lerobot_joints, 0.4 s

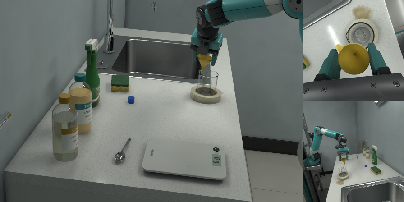R joints 24 23 94 39 47 -131, 612 -412 163, -4 -45 -89, -97 24 -8, 54. Torso joints 634. Camera 670 1035 647, 7 -90 -42, -99 -11 7
{"j1.pos": 24.2, "j2.pos": 23.1, "j3.pos": 94.1, "j4.pos": 38.5, "j5.pos": 46.7, "j6.pos": -131.3, "grip.pos": 58, "t1.pos": 634.4}

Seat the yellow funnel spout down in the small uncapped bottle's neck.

{"j1.pos": 26.2, "j2.pos": 25.3, "j3.pos": 89.7, "j4.pos": 46.0, "j5.pos": 49.0, "j6.pos": -141.2, "grip.pos": 56, "t1.pos": 634.4}
